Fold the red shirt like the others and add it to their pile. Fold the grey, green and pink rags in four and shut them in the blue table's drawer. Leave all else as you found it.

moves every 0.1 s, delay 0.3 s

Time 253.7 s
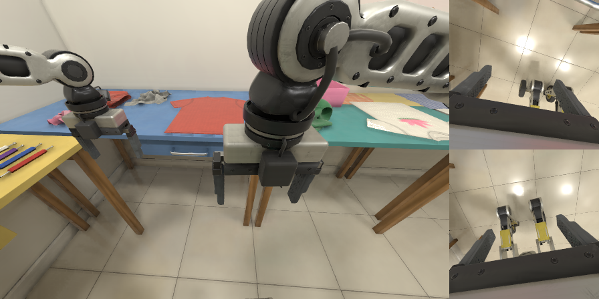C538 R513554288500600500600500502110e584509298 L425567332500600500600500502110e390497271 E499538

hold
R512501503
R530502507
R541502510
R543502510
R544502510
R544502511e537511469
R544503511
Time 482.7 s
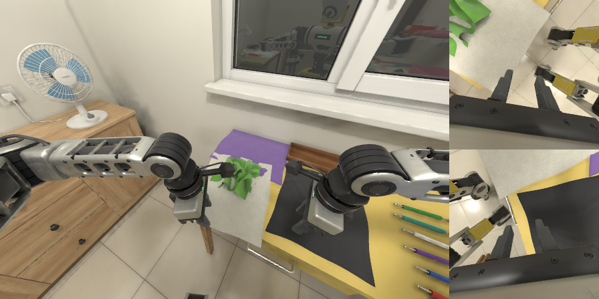C541 R546596291488599507551500586041e620529264 L488596296520598500499500400041e405549299 E505542

R492501516501508501500 L493501519500486499500
R491502520501510501500 L491502523500484499500
R491502520501510501500 L492502523500484499500
R491502519502510502500 L493501523501483499500
R491501519502510502500 L492501523501483500500
R491501519501510501500 L492502523500484500500
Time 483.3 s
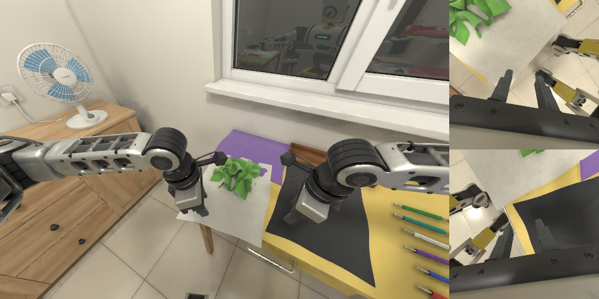C541 R543596298488599510561499580041e618530268 L486596304521598504518500402041e403549297 E505542

R491501519501509501500 L492502523500484499500
R492502519502509502500 L492502523501484499500
R492502519502510502500 L492501522501484499500
R492501519502510501500 L492501522500484499500
R491501520501510501500e489500512 L491502523500484500500
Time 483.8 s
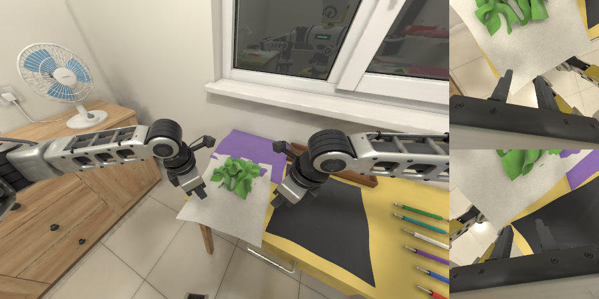C542 R538597308487598515574499567041e612531275 L481597317520597511548500412041e400549296 E505542

R491502520501510502500e489500511 L492502523501484500500
R492502518502509502500e489499510 L493501521501485499500
R495500510e493499506 L495500513500490499500
R499499503501502500500e497501502
hold
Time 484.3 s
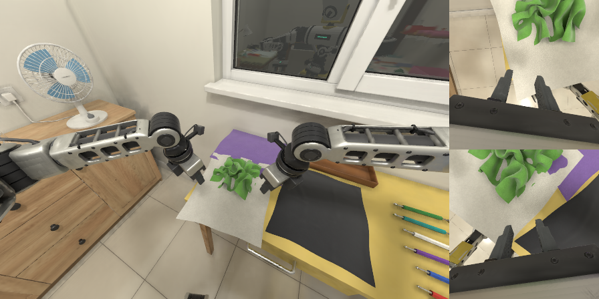C541 R534598319488597520585500552041e607532281 L477598329516597517572500431041e400550295 E505542

hold
hold
hold
R497503500500493499500 L499501503499494500500
R494506501499486498500 L499503507499487500500
R493508501499484497500 L498503508498485500500
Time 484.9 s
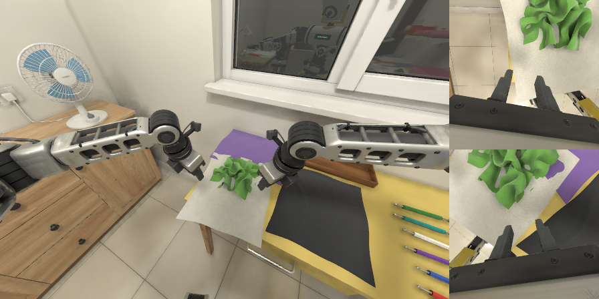C541 R533598321488597521587500549041e605532282 L476598331516597518576500435041e400550295 E505542

R494507501500484497500 L497503508498485501500
R493507501500484498500 L498503508498485500500
R494507501500484498500 L499503508498485500500
R494507501500484497500 L498502508498485500500e505498504
R493506501500484497500 L498502507498485500500
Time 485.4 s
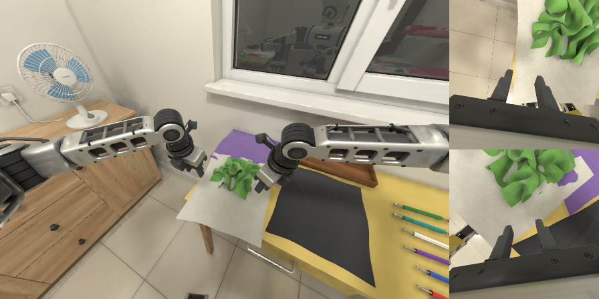C541 R530601321487598518572497569041e603533285 L475599335511598519589499455041e402551297 E505542

R493506501500484498500 L498503507498485500500
R494507501499484498500 L497504508498485501500
R494507501499484497500 L498503508498485501500
R493507500500484497500e492498506 L498502508498485500500
R494507501500484498500 L497502507498485500500
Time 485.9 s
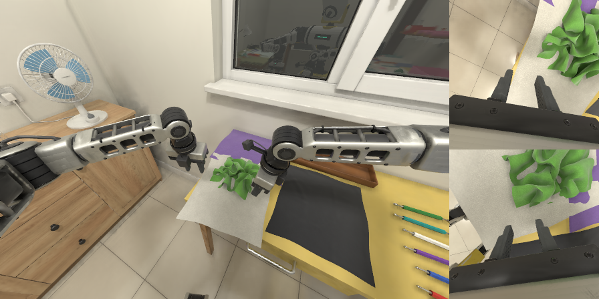C541 R526605322487598513547495588041e599534288 L474601339506598517598497482041e405551299 E505542

R494506501500484498503 L498502507499485500500
R494507501500484497500 L499503507499485500500
R494507501500484497500 L498503507498485500500
R494507501500484498500 L498503507498485500500
R494507501500484498500 L498503507498485500500
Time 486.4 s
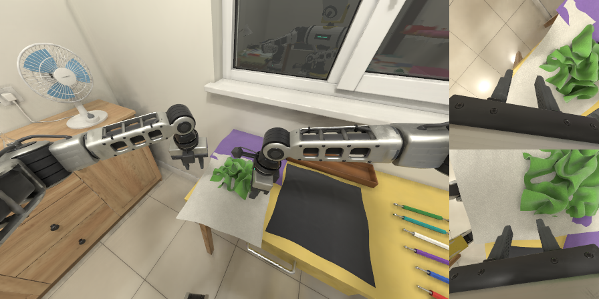C541 R523609322488599509518494598044e594535291 L473602343501599515599498511041e409552300 E505542

R494506501500485497500 L498503508498485500500
R494506501500484497500 L498503508498485500500
R494507501500484497500 L498503507498485500500
R494510501500486498500 L499502506498487500500
R497523501500491499500e491508503 L499501504499492500500
